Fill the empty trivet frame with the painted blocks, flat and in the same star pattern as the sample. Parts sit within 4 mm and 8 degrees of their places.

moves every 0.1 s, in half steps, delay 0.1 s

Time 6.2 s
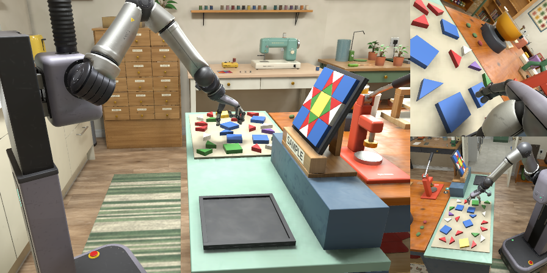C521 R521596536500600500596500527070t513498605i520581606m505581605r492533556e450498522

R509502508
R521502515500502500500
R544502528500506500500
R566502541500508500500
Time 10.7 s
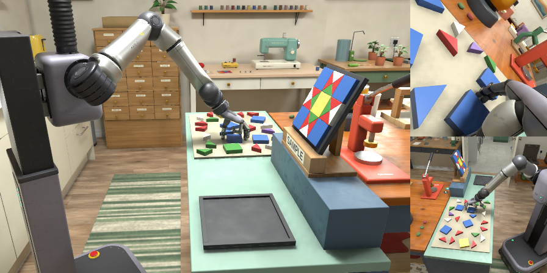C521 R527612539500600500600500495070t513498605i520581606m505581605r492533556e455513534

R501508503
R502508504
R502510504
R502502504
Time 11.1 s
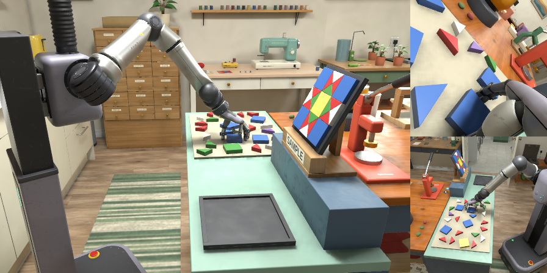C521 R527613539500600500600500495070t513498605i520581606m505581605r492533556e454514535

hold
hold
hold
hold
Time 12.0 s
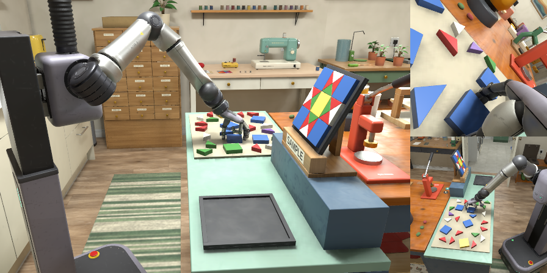C521 R527612539500600500600500495063t513501605i520578606m505577605r492533556e455513534

R502500504t500504500i500496500m500495500
Rt500504500i500496500m500495500
Rt500504500i500496500m500495500
Rt500499500i500496500m501500500
Ri500496500m500501500
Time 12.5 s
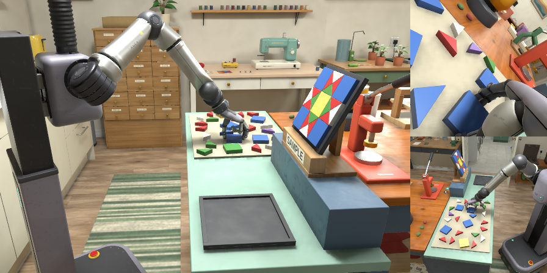C521 R527612539500600500600500495055t513505605i520573606m505572605r492533556e455513534

Rt500504500i500501500m500498500
Rt500510500i500499500m500496500r500501498
Rt501515500i500497500m500494499r500500497
Rt500512500i500495500m500494499
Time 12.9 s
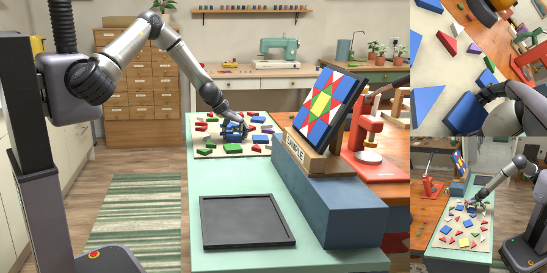C521 R527612539500600500600500495054t513505605i520572606m505572605r491534555e455513534

Ri499494500m500493499r500500498
Rt500511499r500500498
Rr500500498
Rr500500498
hold
R501500503i500495500r500501498
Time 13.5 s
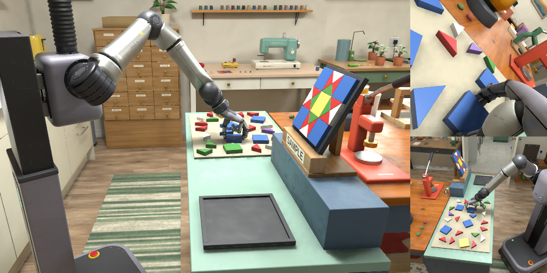C521 R527612539500600500600500495053t513506605i519572606m505572605r492534550e455513534

R501488503
R502472501500502500500
R503452492500506500500r500501498
R503436478500510500500
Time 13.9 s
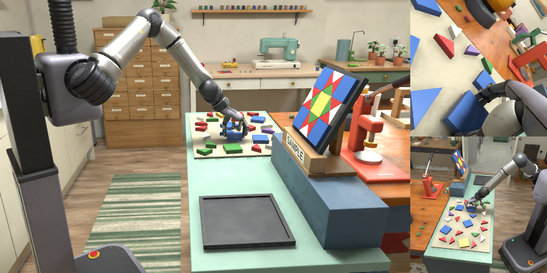C521 R527607539500600500600500494053t513506605i520572606m505572605r491535548e455509531

R504424449500520500500
R505420423500530500500
R508422391500542500500
R508430369499550502500e496442407
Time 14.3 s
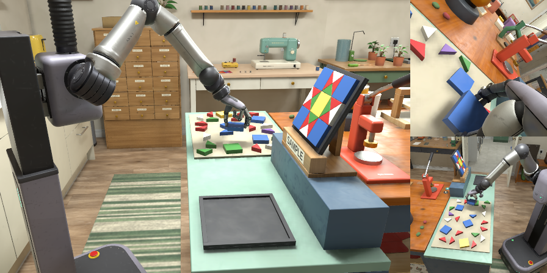C521 R527595529501600500598500482053t513506605i520572606m505572605r491535547e454500522

R510450356499556502500e502458416
R509472350499558502500e512474430
R510490349499560502500e520488443
R510496349500560500500e528496446
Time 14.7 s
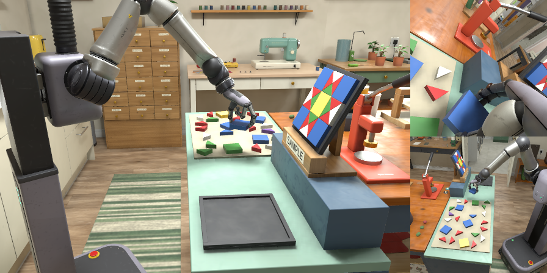C521 R529587504500600500587500451053t513506605i520572606m505572605r491535547e453493510

R510500349498560499500e533502445
R510502349498558499500
R510502349497558501500
R510506349497558501500
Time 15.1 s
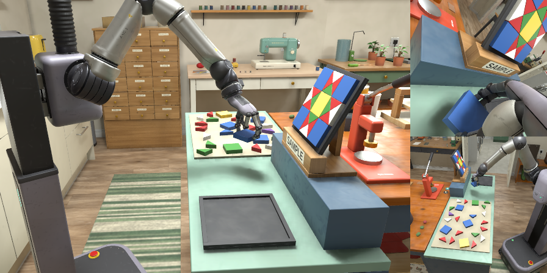C521 R531586474500600501562500421053t513506605i520572606m505572605r491535547e459493500

R508516348497560501500
R509530350500558500500e562540421
R508552355500556500500e569556419
R509570365498552499500e573572419
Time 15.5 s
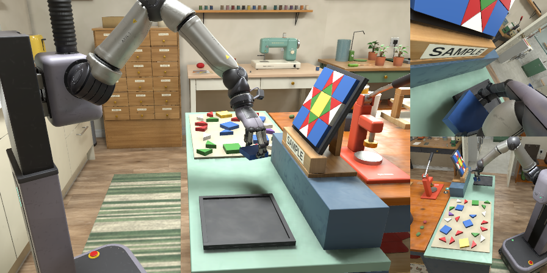C521 R533589451500600501535501406053t513506605i520572606m505572605r491535547e466497493

R505580387497544501500
R504578413498534499500
R502562448498522499500
R501544474
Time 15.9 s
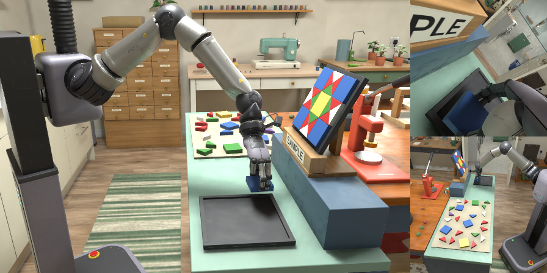C521 R534602432500600501510501401053t513506605i520572606m505572605r491535547e477508483

R500524493498504499500
R500512500
hold
Rt502511500r500501500
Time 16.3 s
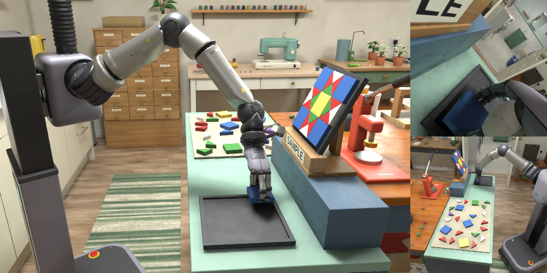C521 R534607429500600500507500400053t513506605i520572606m505572605r491535547e480513482

hold
hold
hold
Rt499512499
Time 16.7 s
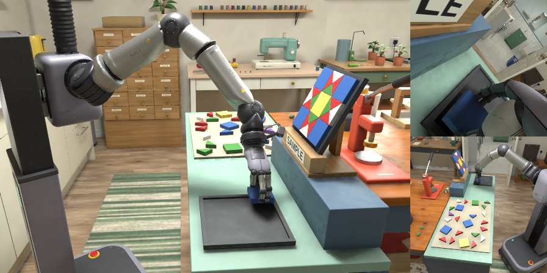C521 R534607429500600500507500400053t514506605i520572606m505571605r491536547e480513482

R499500504
hold
hold
hold
R503502502500498500500
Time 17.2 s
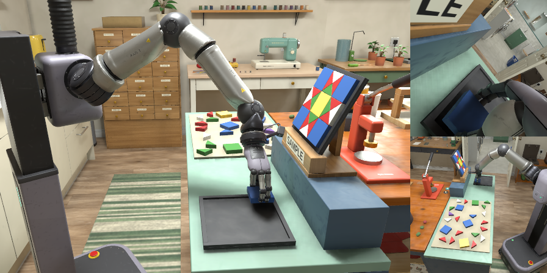C521 R534606430500600500507500400053t513506605i520572606m505572605r491536547e480513482

R505506503
R503510502
R502512504
R499512504
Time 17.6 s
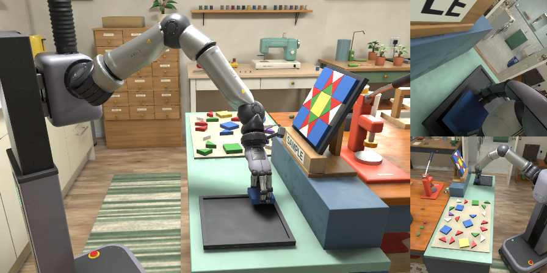C521 R534607429500600500508500400053t513506605i520572606m505572605r491536547e480514482

R499512504
R499512504
R501514503
R501514503
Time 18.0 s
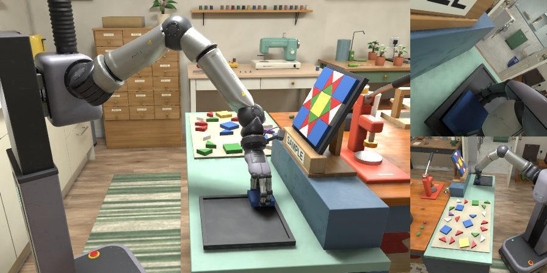C521 R534610430500600500508500400053t513506605i520572606m505572605r491536547e481515482

hold
hold
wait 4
R499502502
hold
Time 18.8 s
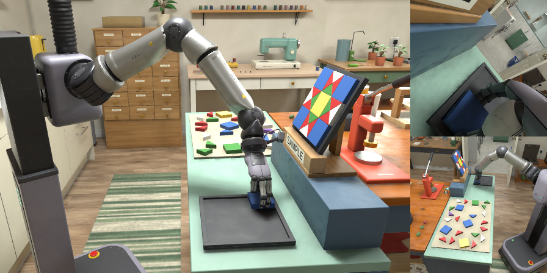C521 R534611429500600500508500400053t513506605i520572606m505572605r491536547e482516482

hold
Rt500506500i500497500m500497500
Rt500499500i500499500m500499500
R499500504t500499500i500502500m500502500
Rt500498500i500503500m500503500
Rt500497500i500505500m500504500
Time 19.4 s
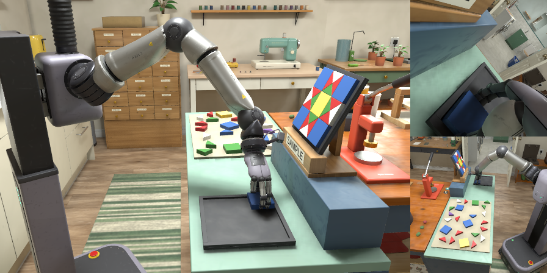C521 R534611429500600500508500400055t513504605i520572606m505572606r491536547e482516482

Rt500493500i500507500m500508500r500499502
Rt500494500m500506500r500498505
Rr500498506
Rr500499505
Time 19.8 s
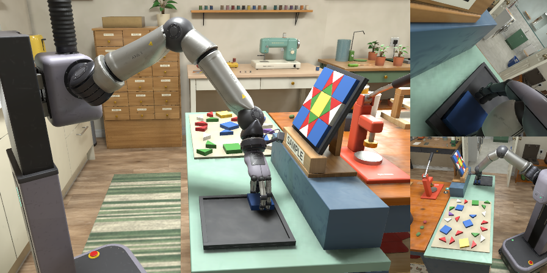C521 R534611429500600500508500400070t513498605i520580606m506580606r492535550e481516482

Rr500499503
Rr500500502
hold
R501494503r500500501
R501482503
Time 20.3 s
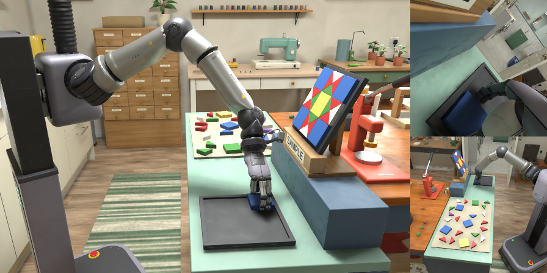C521 R534611429500600500508500400071t513497605i520580606m506580606r492534555e481516482

R499464509500498500500
R500444522500496500500
R498428545500490500500e467450499
R495420574500486500500e458440512
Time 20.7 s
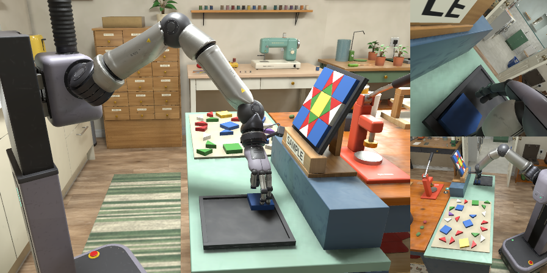C521 R534604431500600500509500400071t513497605i520580606m506580606r492534555e478510483

R492420606500478500500e449436531
R491426635499470502500e443440543
R490440654499464502500e445450552
R490462661499462502500e451462553
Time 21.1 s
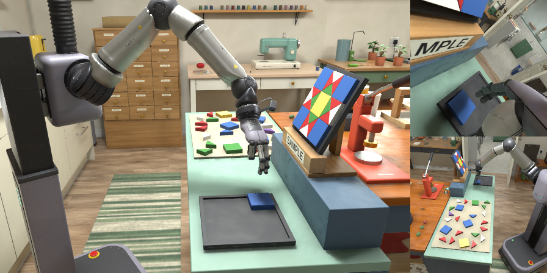C521 R533592446500600500521500402071t513497605i520581606m506580606r492534555e470501490

R491482664500458500500e458474554
R491496664502454501500e463482550
R490500666502450501500e464488545
R490502666502446501500e465490539
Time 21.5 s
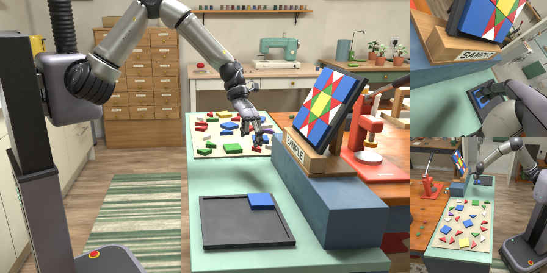C521 R531586473501600500544499410071t513497605i520581606m506580606r492534555e461495502

R490502666500440500500e467492533
R490502666500436500500
R491502664500430500500
R491502664500426500500
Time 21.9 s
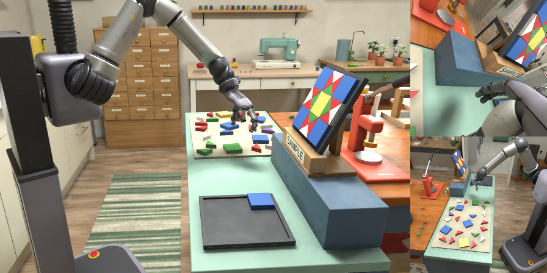C521 R529586505500600499575499434071t513497605i520581606m506580606r492534555e454495513

R491502660502422501500
R490502654502422501500
R492504648502422501500e512500489
R493504644500422500500e523504482
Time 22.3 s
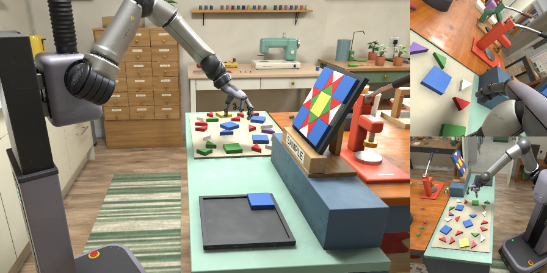C521 R528586528500600500595500468071t513497605i520581606m506580606r492534555e452495516

R493514639500420500500
R493530636500420500500
R493550629502422501500
R493572622502426501500
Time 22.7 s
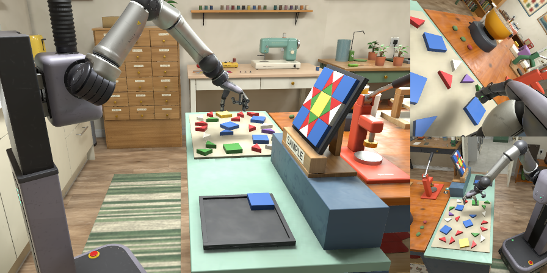C521 R526589555500600499598500521071t513497605i520581606m506580606r492534555e459500516

R497584605503436499500
R499588585501448498500
R499576560501464498500
R499558536500478500500
